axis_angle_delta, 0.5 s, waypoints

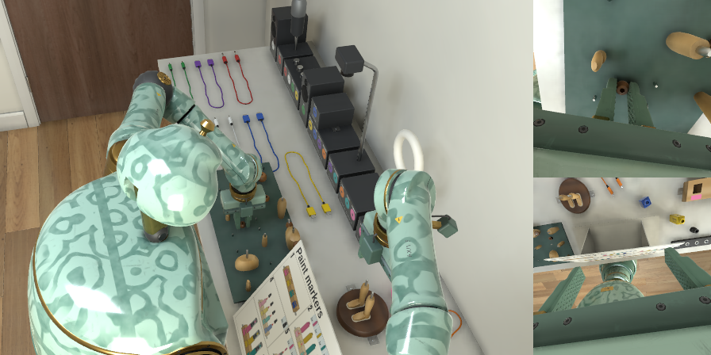R 411 -131 455, 0 0 -100, 0 -100 0, 110. L 340 393 23, 0 0 -100, 100 -8 0, 16. Base. Camera 1 -618 1322, 26 64 -72, 94 -33 4

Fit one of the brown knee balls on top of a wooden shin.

right position: 0.0 0.0 0.0
left position: 0.6 -1.0 3.1; gripper: 0.0
base: 0.0 0.0 0.0
